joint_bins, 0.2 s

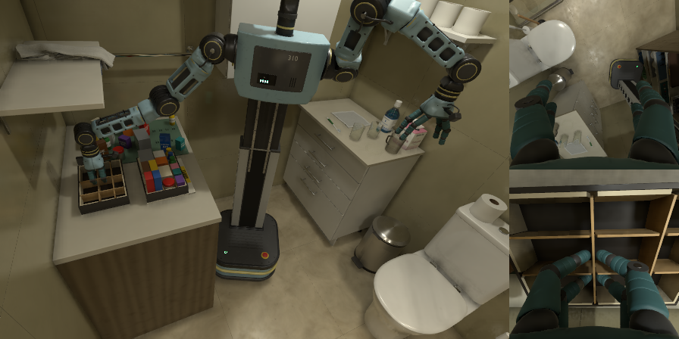R joints 7 36 49 43 17 -76 -86, 250 -671 43, 0 0 -100, 90 43 0, 7, tips 19 -12 130, 19 11 131, -19 11 131, -19 -11 131. L joints 147 -14 119 115 -141 -65 16, 327 464 459, 0 0 -100, 0 -100 0, 112, tips 19 66 131, 19 -66 131, -19 -66 131, -19 66 131. Torso joints 919. Base. Camera 1070 -127 863, -77 8 -64, -1 99 13

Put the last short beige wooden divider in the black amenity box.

122 125 131 145 129 116 131 99 128 121 129 128 136 128 128 136 128 128 121 128 128 128 128 128 128 128 128 255 128 128 128 128 128 128 128 128 128 128 128 128 128 128 128 128
